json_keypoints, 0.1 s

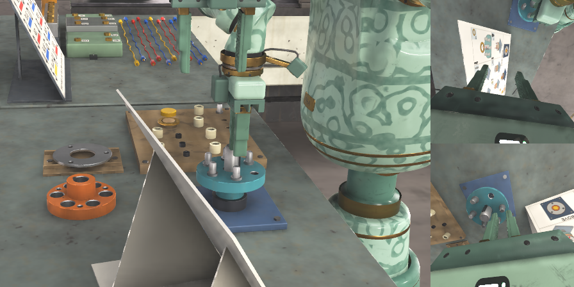R 330 201 116, 1 1 -100, -2 100 1, 18. L 411 385 303, -1 -9 -100, -100 -1 1, 59. Base. Camera 565 1196 515, -18 -91 -36, -98 18 4
{"right": {"points": [329.6, 200.5, 236.2, 330.6, 182.7, 116.0, 330.0, 220.2, 116.3]}, "left": {"points": [411.9, 395.7, 422.1, 371.4, 384.1, 303.0, 450.7, 385.2, 302.3]}, "base": [0.0, 0.0, 0.000]}

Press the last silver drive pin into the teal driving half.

{"right": {"points": [329.5, 195.5, 246.7, 330.5, 173.6, 126.6, 329.8, 219.2, 126.9]}, "left": {"points": [412.1, 395.5, 422.2, 371.6, 383.9, 303.1, 450.9, 385.0, 302.4]}}
